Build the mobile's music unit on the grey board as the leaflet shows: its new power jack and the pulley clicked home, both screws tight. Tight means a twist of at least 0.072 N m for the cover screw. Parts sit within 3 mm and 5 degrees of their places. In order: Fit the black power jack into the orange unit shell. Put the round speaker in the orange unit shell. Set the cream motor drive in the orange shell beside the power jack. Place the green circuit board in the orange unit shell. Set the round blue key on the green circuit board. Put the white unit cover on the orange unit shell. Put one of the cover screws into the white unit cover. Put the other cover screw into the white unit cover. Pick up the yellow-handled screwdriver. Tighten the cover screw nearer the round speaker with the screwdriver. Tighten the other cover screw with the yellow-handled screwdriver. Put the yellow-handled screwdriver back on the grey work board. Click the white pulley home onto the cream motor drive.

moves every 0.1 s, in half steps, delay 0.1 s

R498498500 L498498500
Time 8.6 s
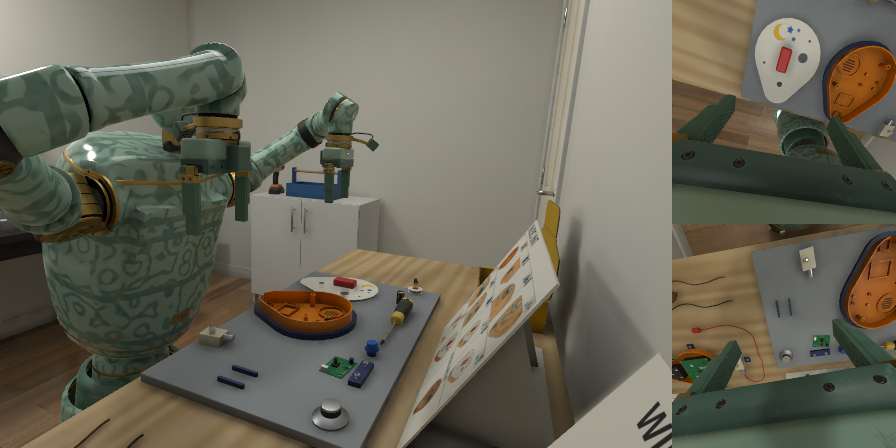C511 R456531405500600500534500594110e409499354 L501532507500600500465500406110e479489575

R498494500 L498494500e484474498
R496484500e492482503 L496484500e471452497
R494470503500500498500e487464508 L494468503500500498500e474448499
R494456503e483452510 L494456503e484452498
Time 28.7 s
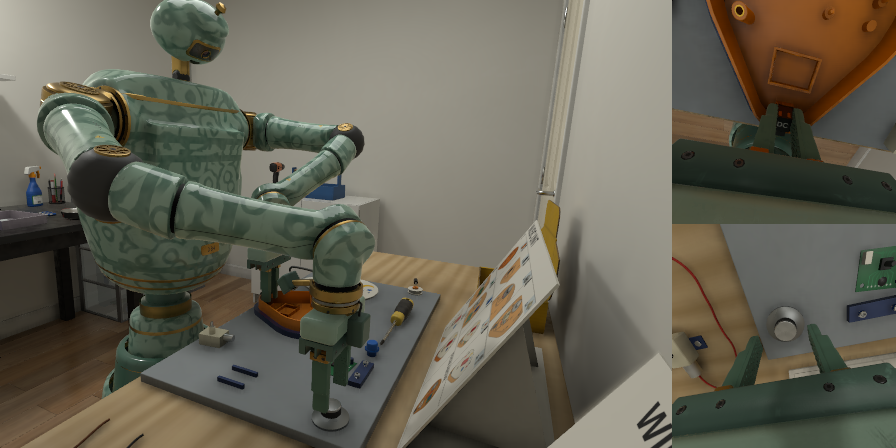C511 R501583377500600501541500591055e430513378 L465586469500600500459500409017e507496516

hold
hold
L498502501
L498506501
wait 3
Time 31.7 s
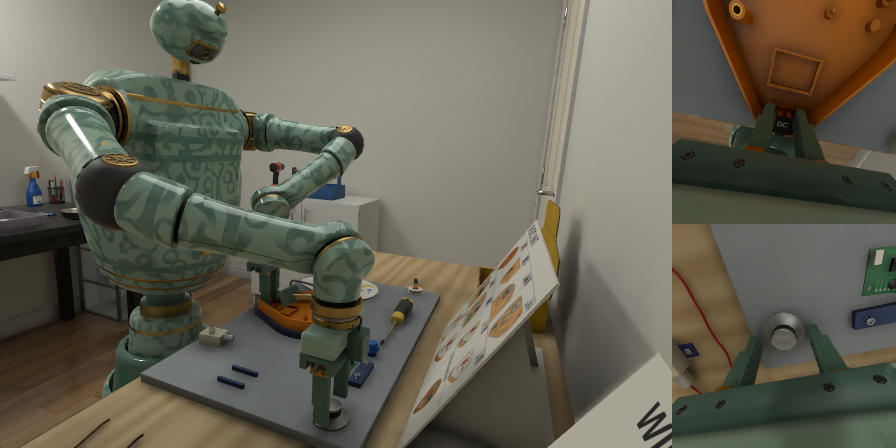C511 R502588378500600501541500591055e431516380 L465586469500600500459500409023e507496516

R498500501499500498460 L538422535
R498498501499500498460 L566442562
R498500501500500500460 L585472582501500502533
R501500502500500500490 L594494593
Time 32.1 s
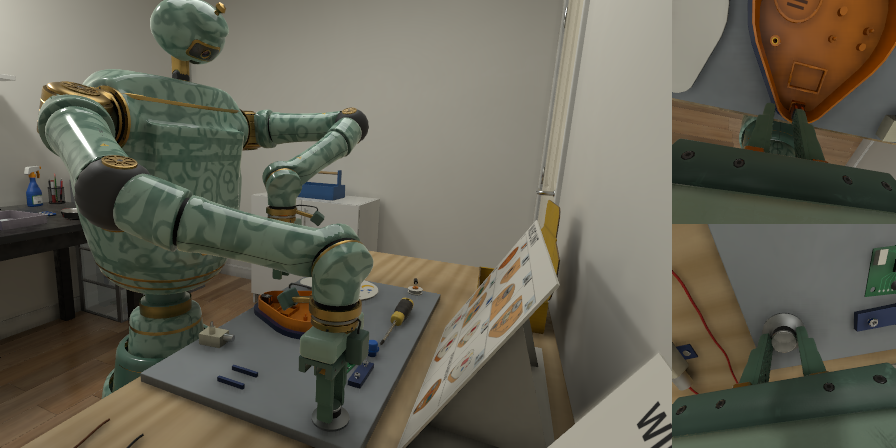C511 R502589378500600500541500591028e431516379 L473573476501600499459500409023e511484528

R501498502500500500490 L597502594502500499500
R500498500500500500490 L597504594
L595506595
L587506587
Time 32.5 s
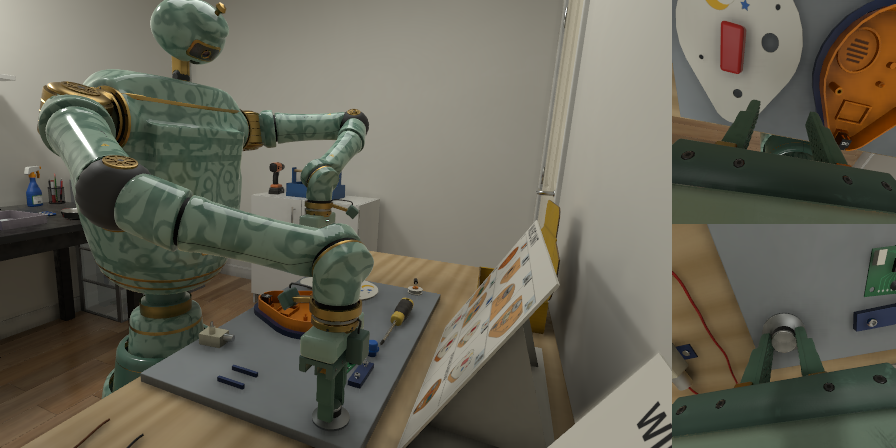C511 R502589378500600500541500591028e431516380 L493572495500600499459499409056e512483557

L574504573
L554502554
L533502533
L515500517
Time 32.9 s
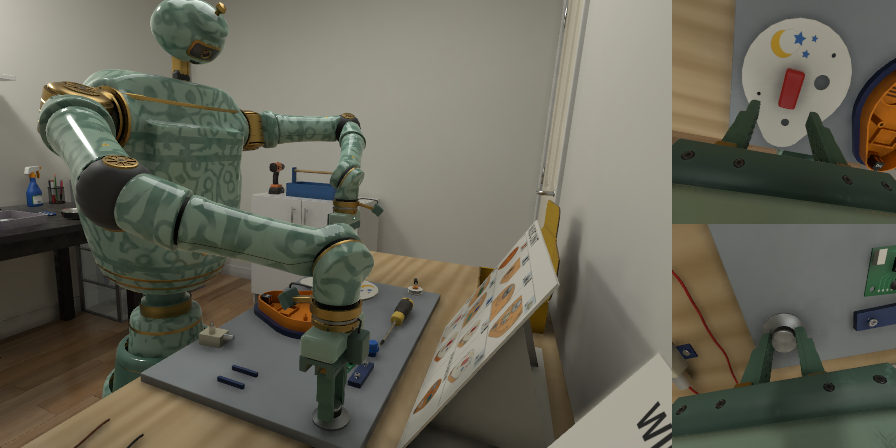C511 R502589378500600500541500591028e431516380 L508573510500600499459499409056e507485575

L505500506502500499500
hold
hold
R498482501
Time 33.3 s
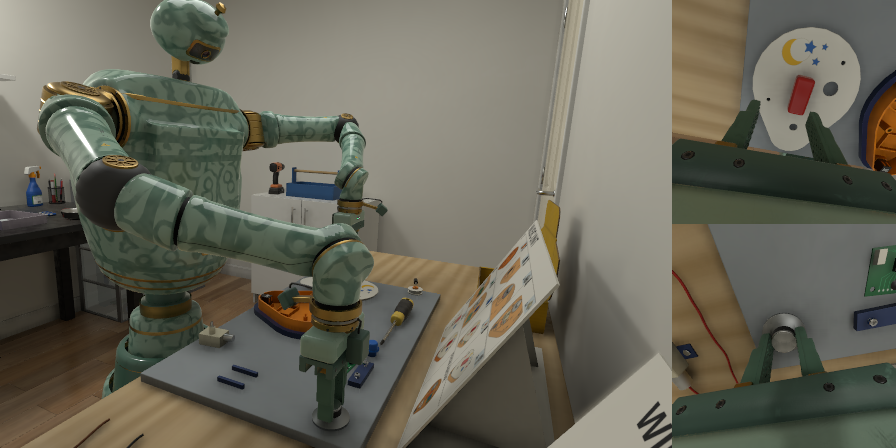C511 R502589378500600500541500591028e431516380 L511573512500600500459500409056e507485576

R499462503
R500430509
R498410525
R499418560
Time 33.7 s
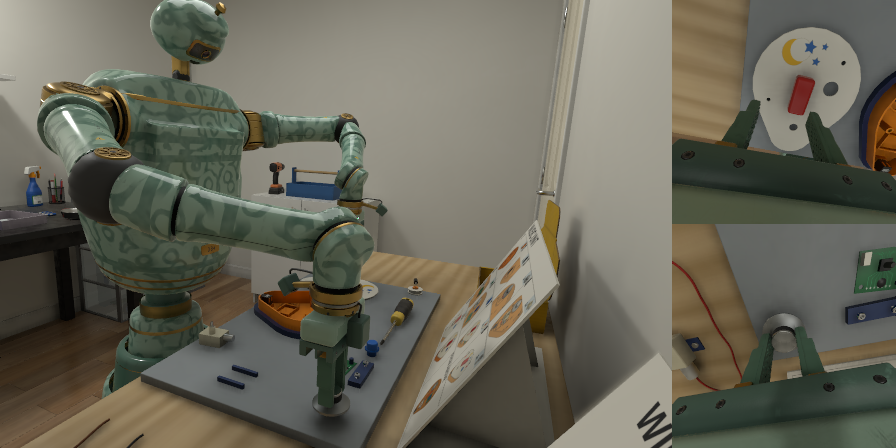C511 R502581378500600500541500591028e430513377 L511573512500600500459500409056e507485576

R500444595
R501472616
R500488623
R499498624
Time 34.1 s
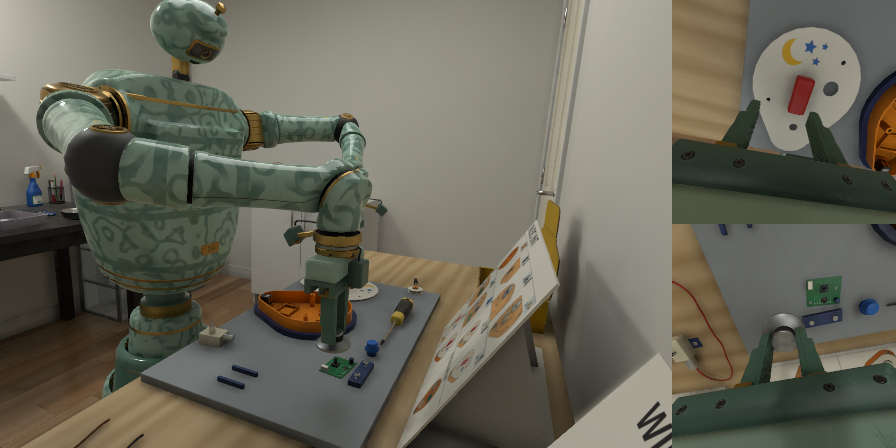C511 R502568396500600500541500591028e432507377 L511573512500600500459500409056e507485576

R499498624
R499498624
R499498624
R499500624
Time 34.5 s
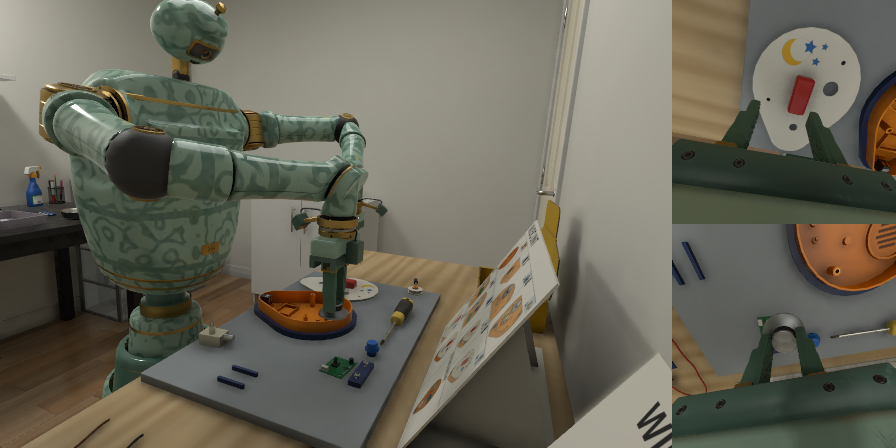C511 R502568422500600500541500591028e440507384 L511573512500600500459500409056e507485576

R500498623
R500502622
R500508617
R499526598
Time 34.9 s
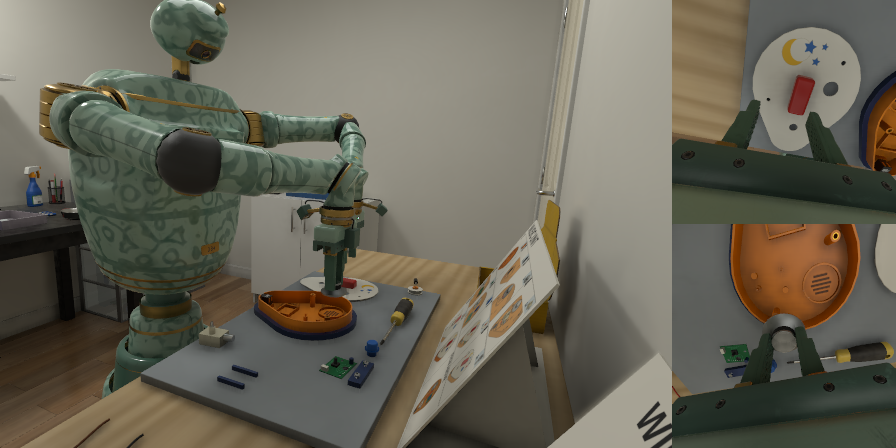C511 R502569448499600500541501591028e450506398 L511573512500600500459500409056e507485576

R498542572
R497544537
R499534512
R500518500
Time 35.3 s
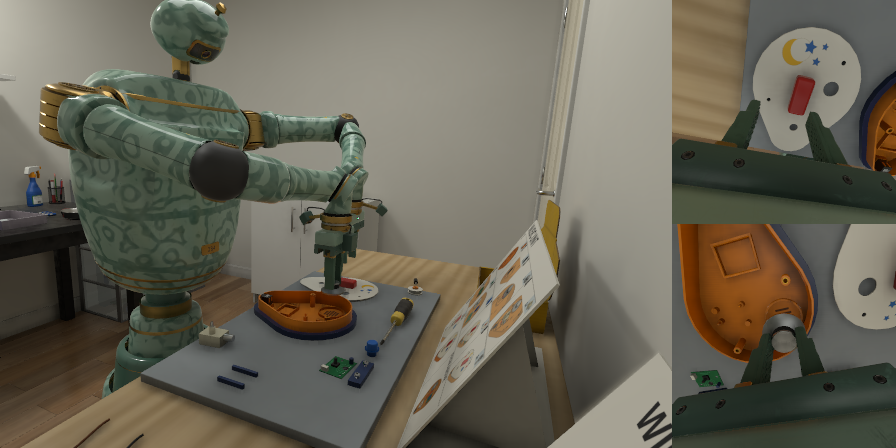C511 R501575464499600500541501591028e455511410 L511573512500600500459500409056e507485576

hold
hold
hold
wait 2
R497498499
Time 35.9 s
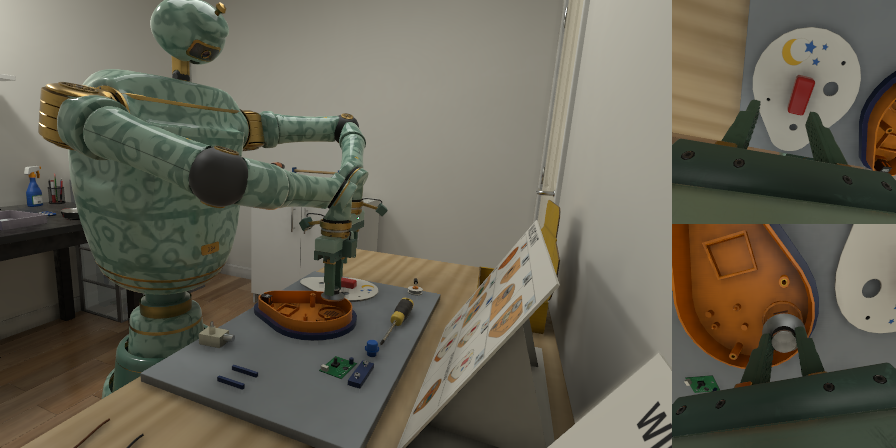C511 R501578464500600500541500591028e454512410 L511573512500600500459500409056e507485576

hold
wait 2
R497502499
R496508500
R496524500
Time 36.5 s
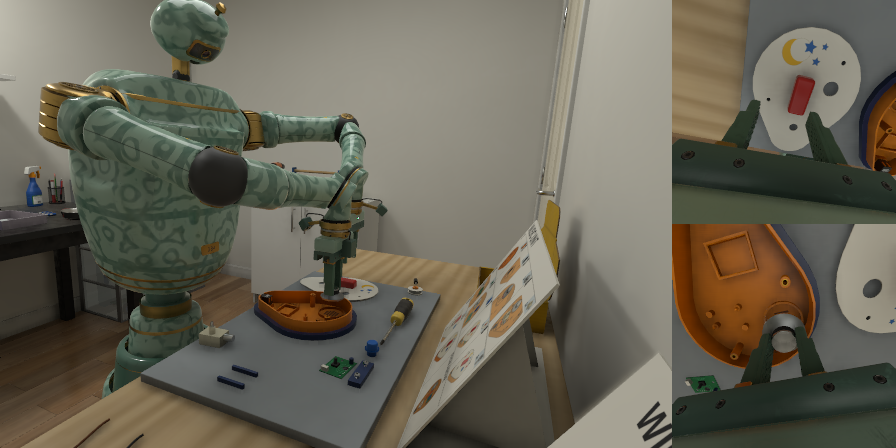C511 R501579464500600500541500591028e454512410 L511573512500600500459500409056e507485576

R498538501
R500538500
R500528500
R497516499
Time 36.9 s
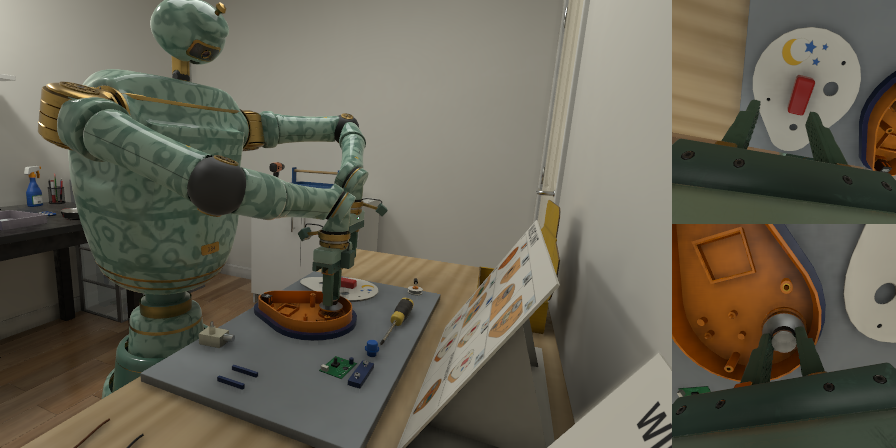C511 R501584464499600500541500591028e453516411 L511573512500600500459500409056e507485576

R497508499
R500504500
hold
hold
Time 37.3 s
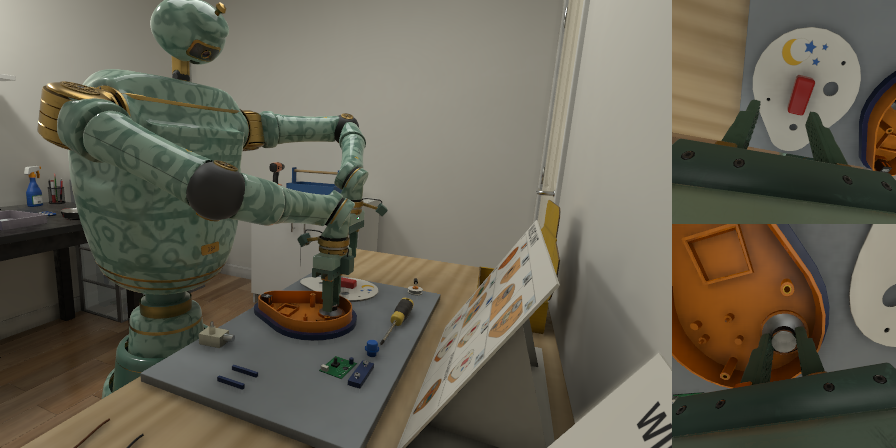C511 R501588464500600500541500591028e453518411 L511573512500600500459500409056e507485576

hold
R498498501500500500510
R498498501500500500509
hold
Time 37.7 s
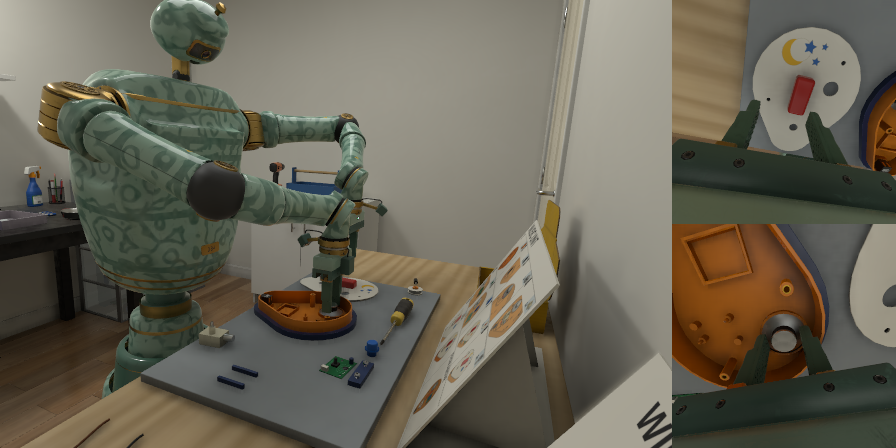C511 R501588464500600500541500591038e453518412 L511573512500600500459500409056e507485576

hold
R499490498
R499474498
R494452496500492500500
R482430489500476500500
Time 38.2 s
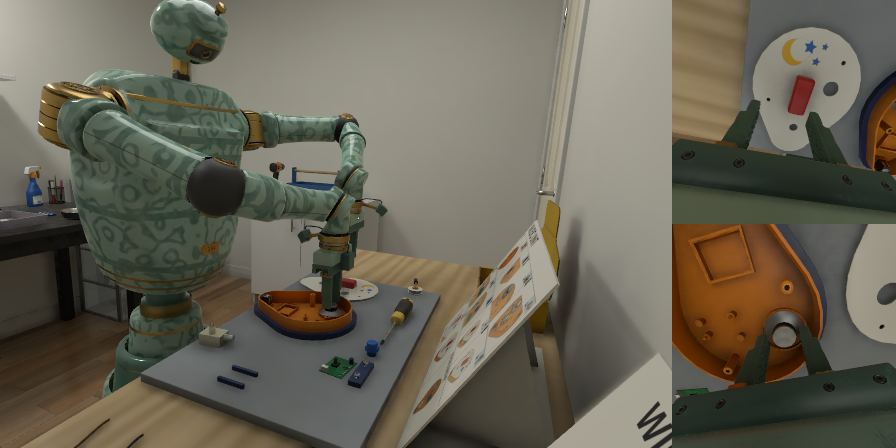C511 R501584464500600500541500591037e453517411 L511573512500600500459500409056e507485576

R468430479500456500500
R453452471500438500500
R447474467500426500522
R447488467498422501500
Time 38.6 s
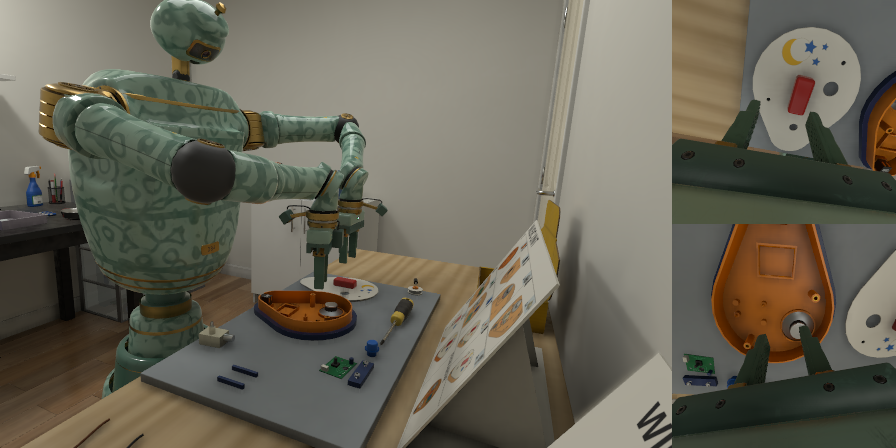C511 R495573460501600500513500599037e451510402 L511573512500600500459500409056e507485576

R451496470499422503500
R453498471499422503500
R456500472501422502500
R456500472500422500500e467520467
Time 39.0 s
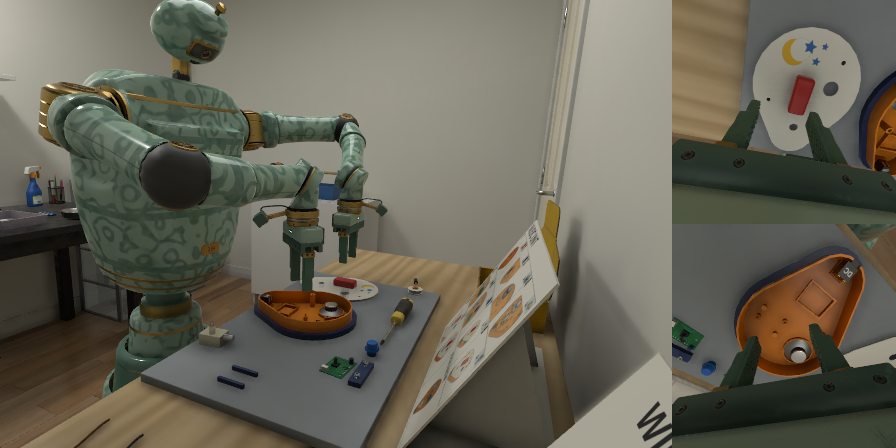C511 R483571452500600500450500587059e445511392 L511573512500600500459500409056e507485576

R459500473498422501500e467520471
R459500475498422501500
R460500477498422501500
R460500477500424500500
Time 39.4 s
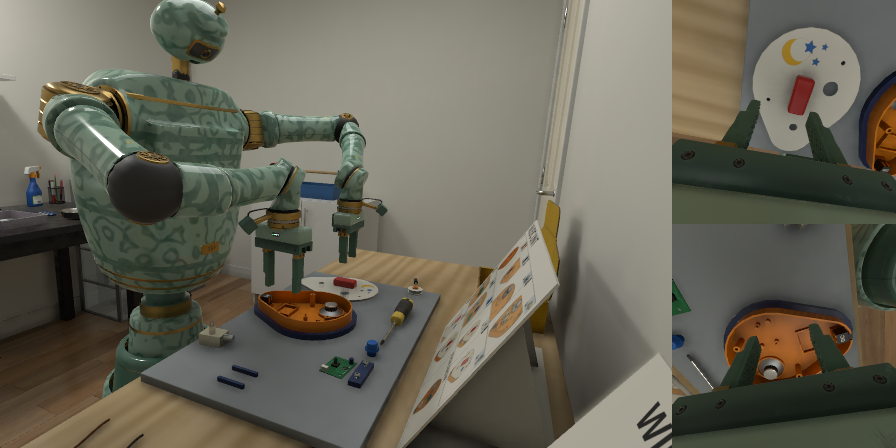C511 R474571447500600500411500545059e438515385 L511573512500600500459500409056e507485576

R460500477500424500500
R459500475498422501500e464516475
R459500475498422501500e462516476
R459500473499424503500e460512477
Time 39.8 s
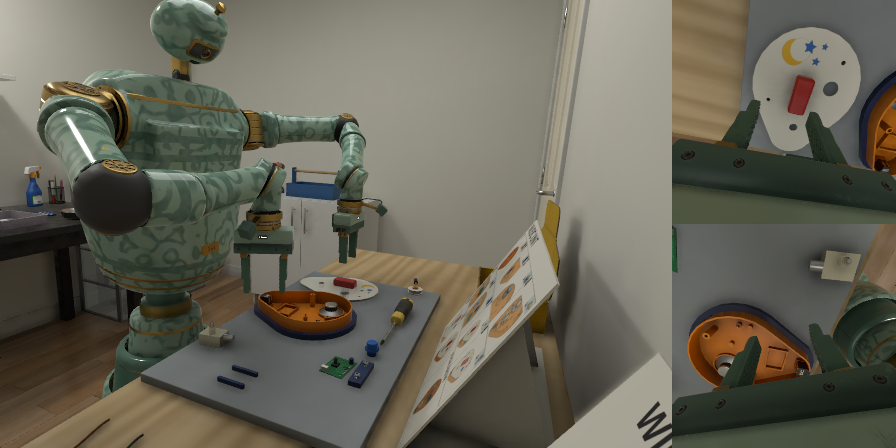C511 R466571441501600500401501489059e430518379 L511573512500600500459500409056e507485576

R457498474500424500500e458510476
R454500473500422500500e453510476
R452502469498422501500e449510475
R450504468498424501500
